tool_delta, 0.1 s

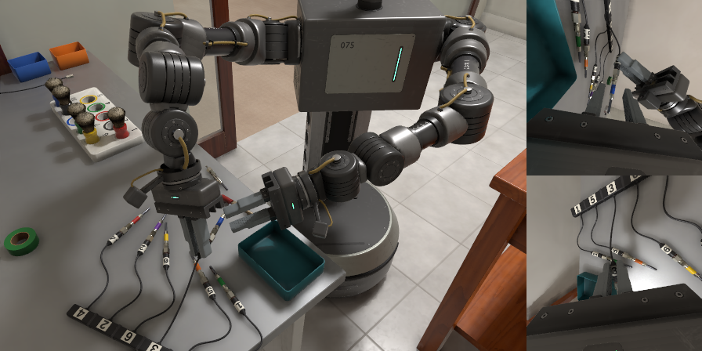R -109 554 429, 18 91 -38, -84 34 43, 10. L -55 546 490, -93 22 -30, -21 -98 -6, 32. Camera 645, 0 67 74, 100 0 0

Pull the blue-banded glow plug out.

R500500500500500500490 L500499515500499502500
